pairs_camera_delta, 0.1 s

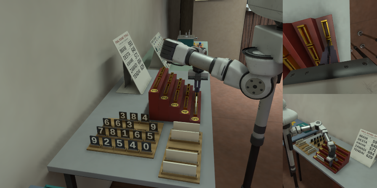R 330 -24 1421, 3 91 42, 97 6 -22, 5. Base. Camera 664, -4 -90 -43

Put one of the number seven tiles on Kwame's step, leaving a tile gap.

position x=+0 y=+1 z=+0 rotation rx=+0.0 ry=+0.0 rz=+0.1 grip=+12 | base forward=+0 left=+0 turn_left=+0.0
